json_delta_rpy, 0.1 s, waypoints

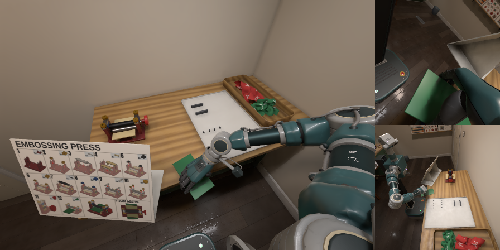R 320 -130 799, 1 -1 -100, -26 96 -1, 96, tips 15 -16 122, 21 111 122, 4 109 124, -12 111 120, -28 107 100. Base. Head -17 47. Camera 128 -27 1393, 65 -19 -74, -29 -96 0

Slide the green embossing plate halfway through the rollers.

{"arm": {"position": {"x": -0.3, "y": -1.0, "z": 0.8}, "rotation": {"roll": 0.1, "pitch": 0.1, "yaw": 0.1}, "grip": 0.85, "thumb": {"thumb_x": 4.0, "thumb_y": 27.8, "thumb_z": 4.9}, "index": {"index_x": 0.0, "index_y": -1.2, "index_z": 0.1}, "middle": {"middle_x": 0.1, "middle_y": -0.5, "middle_z": -0.3}, "ring": {"ring_x": 0.0, "ring_y": 0.0, "ring_z": 0.1}, "little": {"little_x": 0.1, "little_y": 0.1, "little_z": -0.1}}, "base": {"forward": 0.0, "left": 0.1, "turn_left": 0.0}, "head": {"pan": -0.8, "tilt": 0.4}}
